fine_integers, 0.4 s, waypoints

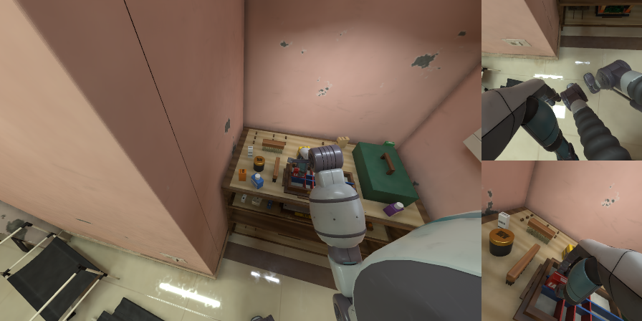R 525 -457 859, 3 -2 -100, 82 -58 3, 16, tips 21 41 153, 33 77 155, 9 77 154. L 74 144 673, -78 -5 -63, -63 -3 78, 119, tips 21 14 152, 30 -130 154, 6 -130 154. Base. Camera 169 -28 1477, 62 -24 -75, -36 -93 0
52548,-45738,85870,27669,14317,251,1561,2126,4113,15254,3335,7682,15453,864,7747,15380,7369,14360,67336,17228,-16402,-7742,11900,2141,1351,15194,2993,-12960,15360,576,-13011,15448,0,0,0

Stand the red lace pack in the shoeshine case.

52520,-45802,84656,27658,14306,267,1458,2125,4000,15256,3332,7784,15452,869,7849,15380,7366,14357,67342,17229,-16403,-7740,11900,2137,1348,15195,2993,-12955,15361,576,-13006,15449,-13,10,1
